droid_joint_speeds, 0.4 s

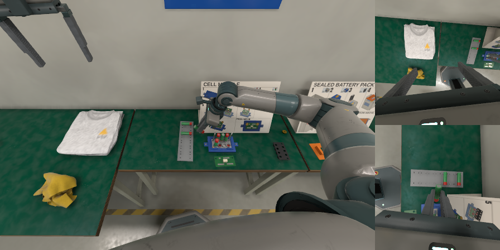R joints 57 49 -72 119 -114 74 -3, 542 -173 938, 17 29 -94, 93 -36 5, 16. L joints 120 38 -102 86 112 -98 47, 636 258 1301, 0 0 -100, 0 -100 0, 128. Torso joints 816. Base. Camera 130 -17 1534, 59 -13 -79, -22 -98 0

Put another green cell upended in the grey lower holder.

[-0.63, 0.82, 0.23, 0.16, 0.55, -1.44, -0.75, 1.00, -0.01, -0.01, 0.00, -0.02, 0.00, 0.00, -0.01, 0.00, 0.000, 0.000, 0.000, 0.000]
